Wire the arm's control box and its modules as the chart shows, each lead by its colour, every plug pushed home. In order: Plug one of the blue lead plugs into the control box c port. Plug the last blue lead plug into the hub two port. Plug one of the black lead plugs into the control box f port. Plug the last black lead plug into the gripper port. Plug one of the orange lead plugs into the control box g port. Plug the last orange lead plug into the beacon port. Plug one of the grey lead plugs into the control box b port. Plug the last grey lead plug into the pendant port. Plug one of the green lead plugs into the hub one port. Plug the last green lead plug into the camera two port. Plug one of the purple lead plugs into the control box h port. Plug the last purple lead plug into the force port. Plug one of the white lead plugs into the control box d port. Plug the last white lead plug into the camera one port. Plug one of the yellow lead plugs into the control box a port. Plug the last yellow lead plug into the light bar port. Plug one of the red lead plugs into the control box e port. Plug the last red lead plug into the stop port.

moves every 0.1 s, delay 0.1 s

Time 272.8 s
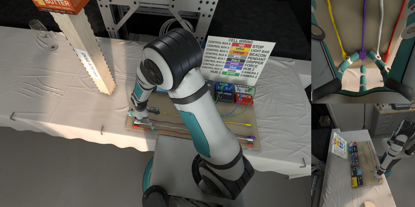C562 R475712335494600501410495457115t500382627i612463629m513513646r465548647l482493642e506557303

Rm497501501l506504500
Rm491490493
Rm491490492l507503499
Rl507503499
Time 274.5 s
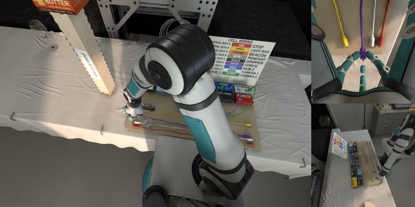C562 R465698335494600501410495457112t500382627i612463629m509510645r465548647l486495645e508550295

R473482535499499498500
R498491555499499497500
R516496565499500496500
R521499566499500496500
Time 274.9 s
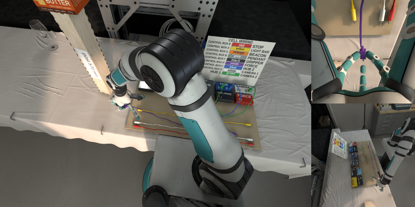C562 R454690352498600500410498456112t500382627i612463629m509510645r465548647l486495645e506556301

R521504565500499497500
R519510562500499497500
R517519556
R514526549501500499500
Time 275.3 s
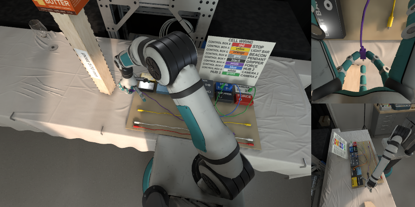C563 R461692376502600498411501455112t500382627i612463629m509510645r465548647l486495645e507565312

R510523535
R505515520
R502506508
hold
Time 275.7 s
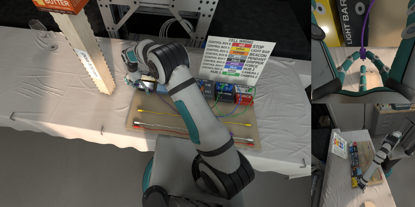C563 R466701392504600498411502455112t500382627i612463629m509510645r465548647l486495645e507579322

hold
hold
hold
hold
hold
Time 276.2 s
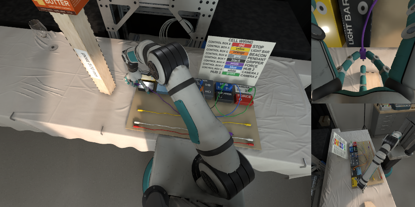C563 R466702393503600499411503455112t500382627i612463629m509510645r465548647l486495645e507579322

hold
R500501499
R500504499
R500507499
R500506499
R501506499
